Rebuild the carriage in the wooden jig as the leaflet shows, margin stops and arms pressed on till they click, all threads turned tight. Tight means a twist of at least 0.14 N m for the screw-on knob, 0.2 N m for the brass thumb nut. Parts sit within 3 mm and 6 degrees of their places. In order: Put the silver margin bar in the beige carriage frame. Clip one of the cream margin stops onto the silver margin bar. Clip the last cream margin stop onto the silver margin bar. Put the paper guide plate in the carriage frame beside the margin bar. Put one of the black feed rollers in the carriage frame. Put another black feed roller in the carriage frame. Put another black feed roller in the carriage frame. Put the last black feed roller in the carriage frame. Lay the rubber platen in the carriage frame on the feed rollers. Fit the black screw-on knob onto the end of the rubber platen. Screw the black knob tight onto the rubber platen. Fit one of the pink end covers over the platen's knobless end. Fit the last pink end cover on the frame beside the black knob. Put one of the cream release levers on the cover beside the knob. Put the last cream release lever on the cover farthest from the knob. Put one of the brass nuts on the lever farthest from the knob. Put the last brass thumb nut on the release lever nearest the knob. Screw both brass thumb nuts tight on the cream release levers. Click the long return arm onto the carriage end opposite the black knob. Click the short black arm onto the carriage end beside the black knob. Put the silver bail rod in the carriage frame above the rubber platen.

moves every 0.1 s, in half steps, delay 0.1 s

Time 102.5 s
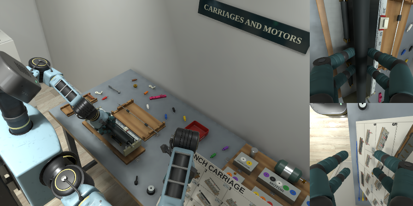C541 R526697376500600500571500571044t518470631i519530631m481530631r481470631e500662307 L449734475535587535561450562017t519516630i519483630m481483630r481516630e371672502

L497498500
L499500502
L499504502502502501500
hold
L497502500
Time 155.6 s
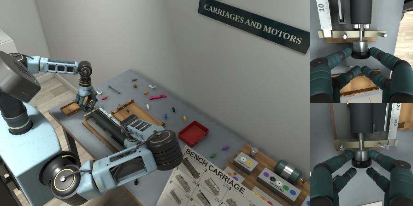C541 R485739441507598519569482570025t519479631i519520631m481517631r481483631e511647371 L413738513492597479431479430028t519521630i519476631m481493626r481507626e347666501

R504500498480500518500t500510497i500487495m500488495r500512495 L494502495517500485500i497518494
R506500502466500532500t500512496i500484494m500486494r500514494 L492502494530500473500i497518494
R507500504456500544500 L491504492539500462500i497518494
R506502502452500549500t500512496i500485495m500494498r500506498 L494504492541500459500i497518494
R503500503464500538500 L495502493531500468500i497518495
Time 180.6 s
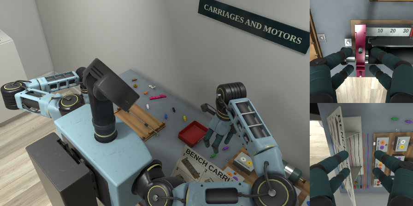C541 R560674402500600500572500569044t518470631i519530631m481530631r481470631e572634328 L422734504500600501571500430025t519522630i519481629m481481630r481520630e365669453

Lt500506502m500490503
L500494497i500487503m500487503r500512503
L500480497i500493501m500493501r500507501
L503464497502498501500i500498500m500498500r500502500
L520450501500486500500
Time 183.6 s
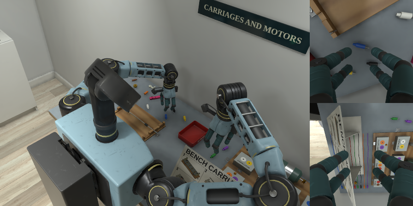C541 R560674402500600500572500569044t518470631i519530631m481530631r481470631e572634328 L523736518499600500471500596033t519525631i519476631m481475631r481525631e451666494

hold
L498500499
hold
hold
hold
L496500499
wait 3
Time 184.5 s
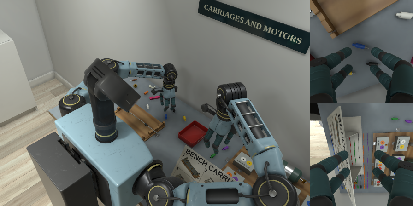C541 R560674402500600500572500569044t518470631i519530631m481530631r481470631e572634328 L522736518500600500471500596033t519525631i519476631m481475631r481525631e451666494

B500501500
B503508500
L498498499 B508520500
B514535501
B518547501
B521555501
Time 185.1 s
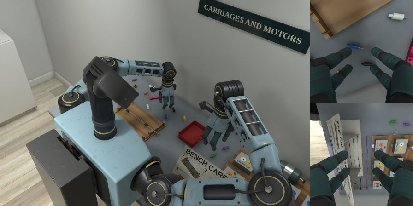C541 R556674410500600500572500570044t518470631i519530631m481530631r481470631e567634341 L518736526499600501471499596033t519525631i519476631m481475631r481525631e445666506

B522557501
B521554501
B518547501
B514535501
B508521501
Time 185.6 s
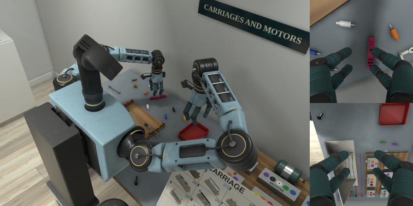C541 R544674437500600499572500570044t518470631i519530631m481530631r481470631e557634362 L506736552500600500471500596033t519525631i519476631m481475631r481525631e435666528

hold
hold
hold
hold
hold
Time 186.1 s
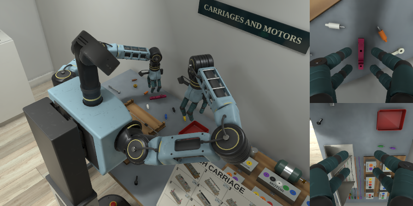C541 R542674440500600500572500570044t518470631i519530631m481530631r481470631e555635367 L504736556500600500471500596033t519525631i519476631m481475631r481525631e433666533

hold
hold
hold
hold
hold
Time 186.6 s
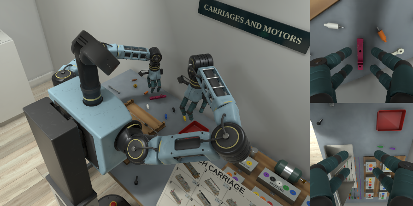C541 R542674441500600500572500570044t518470631i519530631m481530631r481470631e555634368 L504736557500600500471500596033t519525631i519476631m481475631r481525631e433666533

hold
hold
L498520499t500501500i500499500m500499500r500501500
L498540496
L498558496
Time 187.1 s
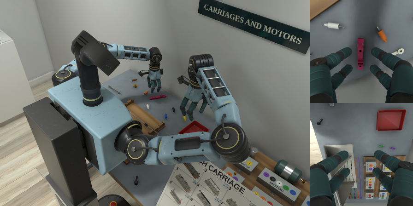C541 R542674441500600500572500570044t518470631i519530631m481530631r481470631e555634368 L504737557500600500471500596033t519525631i519475631m481475631r481525631e433666533

L500558497
L498542499
hold
hold
hold
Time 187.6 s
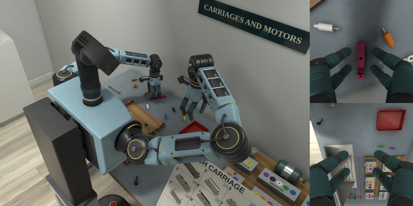C541 R542674441500600500572500570044t518470631i519530631m481530631r481470631e555634367 L504747557499600500471500596034t519525631i519475631m481474631r481525631e435671532

hold
hold
L500516497t500495500i500504500m500505500r500495500
L498534496500500497500
L498540496t500495500i500504500m500505500r500495500
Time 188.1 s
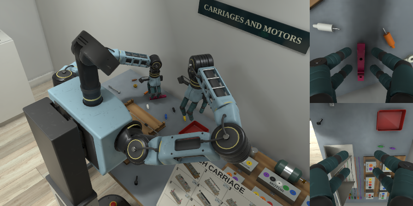C541 R542674441500600500572500570044t518470631i519530631m481530631r481470631e555634367 L504748557500600500471500596031t519523631i519476631m481476631r481524631e435671532

L497532497t500495500i500504500m500505500r500495500
L498518499t500495500i500504500m500505500r500495500
Lt500495500i500504500m500505500r500495500
Lt500495500i500504500m500505500r500495500
Lt500495500i500504500m500505500r500495500
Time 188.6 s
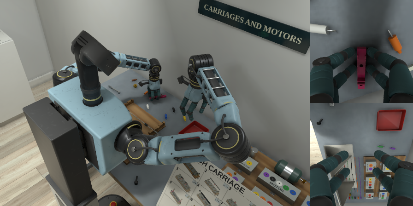C541 R542674441500600500572500570044t518470631i519530631m481530631r481470631e555634368 L504753556501600500471500596018t519517631i519482631m481483631r481516631e435674531

Lt500495500i500504500m500505500r500495500
Lt500494500i500504500m500501500r500500499
Lt500495498i500506498m500508497r500492497
Lt500485493i500521490m500523489r500478489
L500504497t500477487i500533480m500534479r500466479
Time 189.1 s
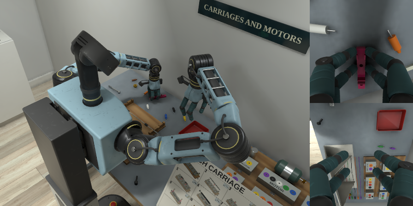C541 R542674441500600500572500570044t518470631i519530631m481530631r481470631e555634368 L504753557500600500471500596011t519513631i519485631m481486631r481513631e436674531

L500500497t500475485i500536476m500537475r500463475
L498486499t500476486i500535477r500464476
L497472495500504500500t500477487m500536476
L493454471500518500500
L487446440500536500500
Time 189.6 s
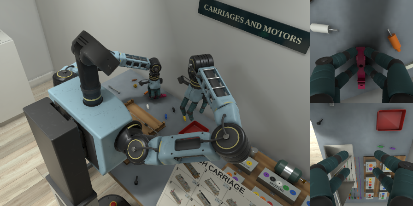C541 R542674441500600500572500570044t518470631i519530631m481530631r481470631e555634367 L504750555501600500473500596009t519511630i519486630m481487631r481512630e434672532

L482444405500556500500
L479450383500572500500
L477454370500584500500
L477456367500592500500
L478458369499596502500
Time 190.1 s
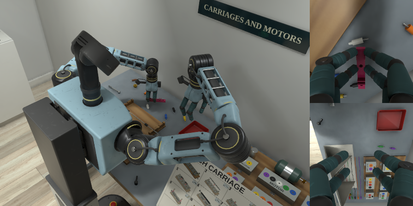C541 R542674441500600500572500570044t518470631i519530631m481530631r481470631e555634368 L501740533501600501523499597009t519511630i519486630m481487631r481512630e425666535

L477458373499600502500e498476499
L479460374499600502500e510474498
L478460379499600502500
L478462379499600502500
L478462381499600502500
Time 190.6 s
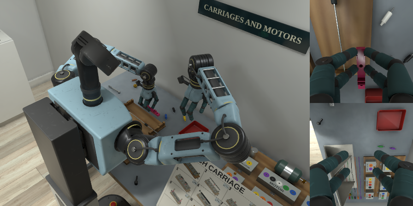C541 R542674441500600500572500570044t518470631i519530631m481530631r481470631e555634368 L497732510501600501577499564009t519511630i519486630m481487631r481512630e425662535

L479462380500600500500
L479460380500600500500
L477462376499600502500
L477460373499600502500
L475460369499596502500e569474469
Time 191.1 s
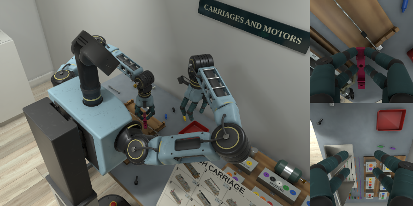C541 R542674441500600500572500570044t518470631i519530631m481530631r481470631e555634368 L493724485501600501600499498009t519511630i519486630m481487631r481512630e433658533

L477460367500594500500e578478461
L476470365499586502500e585482453
L477486370499578502500t499478488i500536476r500465477e587492444
L482520402497558500500
L487550440497538500500
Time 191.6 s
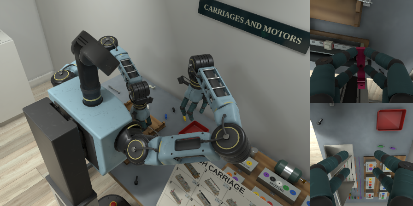C541 R542674441500600500572500570044t518470631i519530631m481530631r481470631e555634368 L489719457500600501579500439009t519511630i519486630m481487631r481512630e449654524

L493550474
hold
L496508499498502499500
hold
hold
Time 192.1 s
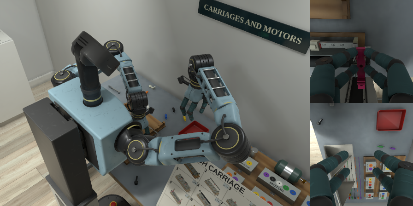C541 R542674441500600500572500570044t518470631i519530631m481530631r481470631e555635368 L488726452500600500571500430009t518511630i519486630m481487631r481512630e455657520

hold
L496500502
L493502505503502500500
L491502508
L488502508506502499500
L487504510506502499500
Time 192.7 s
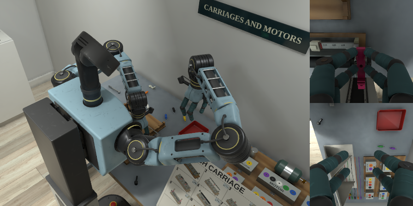C541 R542674441500600500572500570044t518470631i519530631m481530631r481470631e555635368 L487726453501600501571500429009t518511630i519486630m481487631r481512630e455657520

L487504510
L489502507503502500500
L495502503
L497504500
L497510500
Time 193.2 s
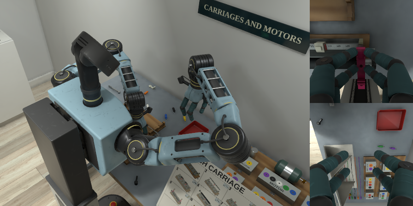C541 R542674441500600500572500570044t518470631i519530631m481530631r481470631e555635368 L485727455501600503570502428009t518511630i519486630m481487631r481512630e454657521

L497512500
L497512500
L497512500
L498512499
L498512499
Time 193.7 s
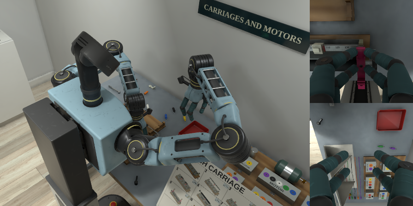C541 R542674441500600500572500570044t518470631i519530631m481530631r481470631e555635368 L485729455501600503570502428009t518511630i519486630m481487631r481512630e454658521

L498512499
L497512500
L497498500
hold
hold
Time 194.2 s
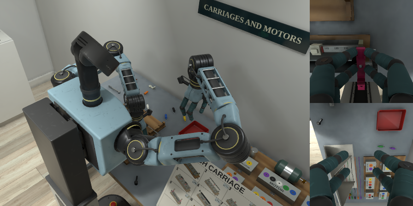C541 R542674441500600500572500570044t518470631i519530631m481530631r481470631e555635368 L485730455501600503570502428009t518512630i519486630m481487631r481512630e454659521

hold
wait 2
L498500499
L497504500
L497508500
L497512500
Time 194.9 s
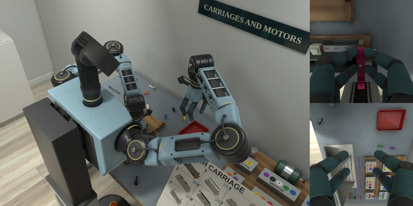C541 R542674441500600500572500570044t518470631i519530631m481530631r481470631e555635368 L485730455501600503570502428009t518512630i519486630m481487631r481512630e454659521

L497516500
L497500500
L497498500t500477487i500535478
hold
hold
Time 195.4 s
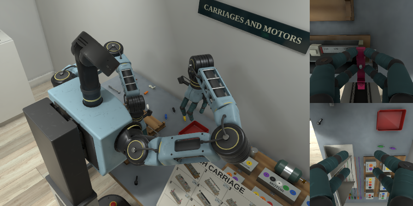C541 R542674441500600500572500570044t518470631i519530631m481530631r481470631e555635368 L485730455501600503570502428009t518511630i519486630m481487631r481512630e454659521

hold
hold
L497482500
L498468499
L505468491496498502500
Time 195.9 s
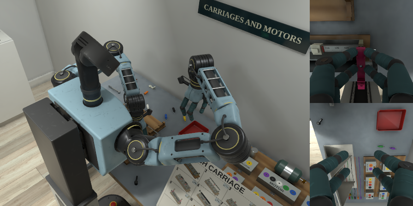C541 R542674441500600500572500570044t518470631i519530631m481530631r481470631e555635368 L485729455501600503570502428009t518511630i519486630m481487631r481512630e454658521

L510482485493498502500
L511494486493498502500
hold
hold
hold
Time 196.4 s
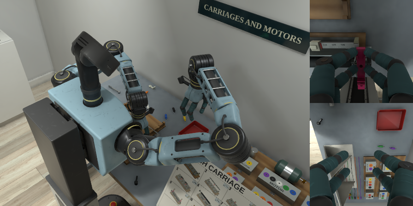C541 R542674441500600500572500570044t518470631i519530631m481530631r481470631e555635368 L487726453499600500571500429009t518511630i519486630m481487631r481512630e455658520

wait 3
L496498502
hold
hold
L497500500
hold
hold
L496500502
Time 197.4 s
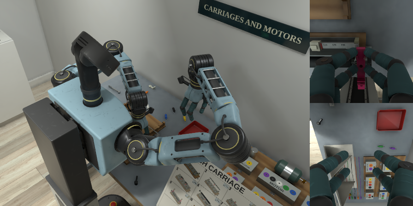C541 R542674441500600500572500570044t518470631i519530631m481530631r481470631e555635368 L487726453500600500571500429009t518511630i519486630m481487631r481512630e455658520

L492500504500500503500
L488502508
L487504510499502504500
L488504511499502504500
L491502508
L495502503500502503500
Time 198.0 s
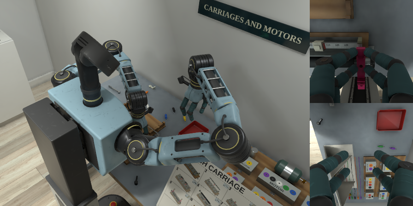C541 R542674441500600500572500570044t518470631i519530631m481530631r481470631e555635368 L486726454498600500570502429009t518511630i519486630m481487631r481512630e453658522

L496504502
L497508500
L497510500
L497512500
L497512500
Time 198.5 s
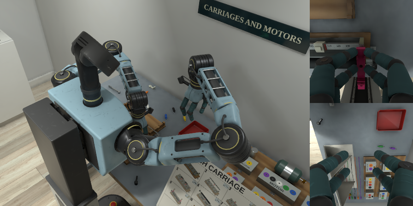C541 R542674441500600500572500570044t518470631i519530631m481530631r481470631e555635368 L485728455496600500569503428009t518511630i519486630m481487631r481512630e453659522

L497512500
L496512499
L496514499
L497514500
L497514500
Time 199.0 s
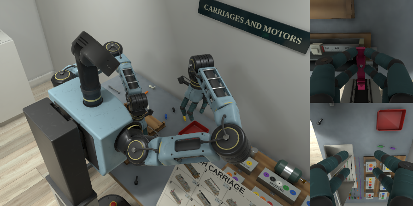C541 R542674441500600500572500570044t518470631i519530631m481530631r481470631e555635368 L485730455496600500569503428009t518511630i519486630m481487631r481512630e453660522

L497498500
hold
hold
hold
hold
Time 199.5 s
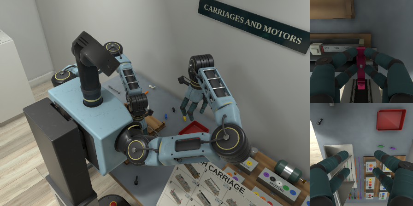C541 R543674441500600500572500570044t518470631i519530631m481530631r481470631e555635368 L485730455496600500570503428009t518511630i519486630m481487631r481512630e453660522

hold
L497502500
L498506499
L498508499500498500500
L498510499
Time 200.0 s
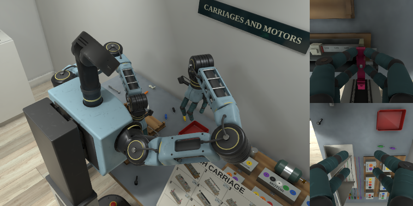C541 R542674441500600500572500570044t518470631i519530631m481530631r481470631e555635368 L485731455496600500570503428009t518511630i519486630m481487631r481512630e454661522

L497510500
L497512500
L497512500
L497512500
L497512500
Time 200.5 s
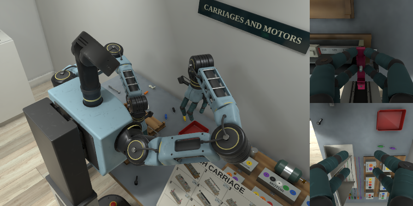C541 R542674441500600500572500570044t518470631i519530631m481530631r481470631e555635368 L485733455496600500570503429009t518511630i519486630m481487631r481512630e454662521

L497512500
L498510499
hold
hold
L497506500500500500500
L498500499
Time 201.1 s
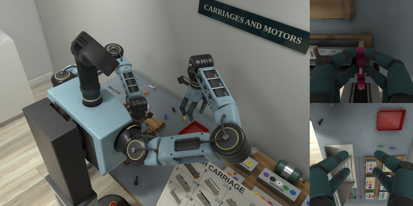C541 R542674441500600500572500570044t518470631i519530631m481530631r481470631e555635368 L485735455497600500570503429009t518511630i519486630m481487631r481512630e454662521

hold
hold
L497500500
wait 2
R516516480t500504500i500496500m500497500r500504500 Lt500480490i500531482m500532481r500469481
R538534459t500506499i500492499m500492499r500508499 L497498500t500491496i500514494m500515494r500486494
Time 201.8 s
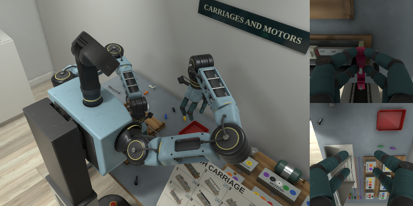C541 R542674441500600500572500570044t518470631i519530631m481530631r481470631e555635368 L485735455497600501570503429009t518511630i519486630m481487631r481512630e454662521

R562556434t500503500i500497500m500497500r500503500 Lt500501500i500499500m500499500r500501500
R574566421t500508498i500488497m500488497r500512497 L498494499t500503500i500497500m500497500r500503500
R579572415t500499500i500501500m500501500r500499500 L498480499t500504500i500496500m500496500r500504500
R582574415m500503501 L499462502500498500500t500506500i500495500m500495499r500506500
R582574415 L502450523501488498500
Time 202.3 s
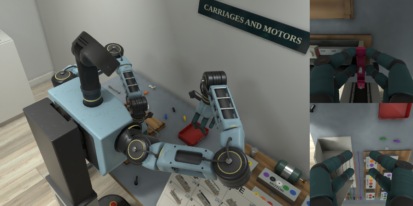C541 R555685429499600500572500570027t518477630i519521630m481521630r481479630e555648355 L485734455496600500570503429016t518515630i519483631m481483631r481515631e454662521

R584574413m500503501r500497501 L506448549504472498500t500504501i500498501m500497500
R584574413 L511466584508452496500
R584574413 L514488612512436494500
R584574413 L519506629515422491500
R582572415e465546467 L519514634514414489500
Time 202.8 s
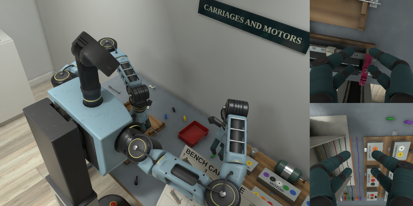C541 R573701411499600501572500570036t518474631i519526631m481526631r481474631e549663341 L488725466498600503585503447025t518521631i519479631m481479631r481520631e446657527

R574566421 L521516633514408486500
R563556432 L519516629513404484500
R541536456 L519516626514404483500
L517516622512404482500
L516516619512404479500e464502509
